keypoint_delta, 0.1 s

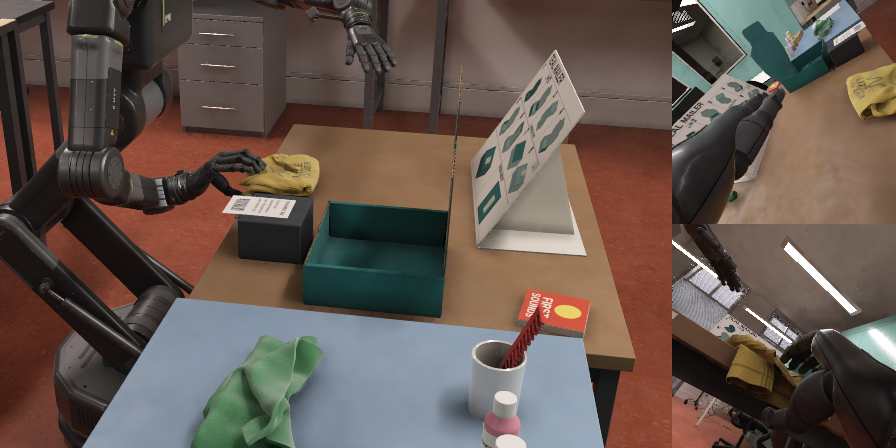R -152 707 1696, 95 26 -16, 26 -96 -4, 60, tips 15 9 124, 21 84 125, 4 84 125, -13 85 122, -28 87 109. L 72 551 1903, 8 94 -34, -21 35 91, 30, tips 56 -104 74, 27 -143 97, 5 -154 101, -17 -145 97, -40 -123 85. Base. Camera 1468, 1 43 90, 100 -3 0

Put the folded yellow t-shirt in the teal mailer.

R504499500502495499499503500t500500500i500500500m500500500r500500500l500499500 L514497510502499500503503508t500500500i500500500r500500500l500500500 B500500500
